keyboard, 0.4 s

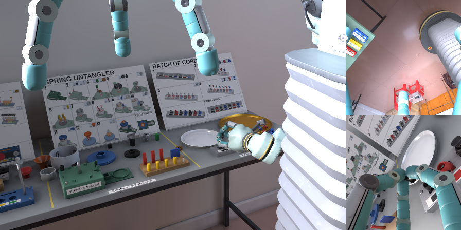R 155 475 1087, -41 16 90, 4 99 -16, 5, tips 0 -5 146, 11 6 146, -12 7 146. L -49 57 316, 0 100 0, -15 0 99, 142, tips 0 82 147, 71 -41 147, -71 -41 147. Base. Camera 553, -2 34 94, 100 5 0

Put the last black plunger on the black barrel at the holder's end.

R> f1 s1 x5
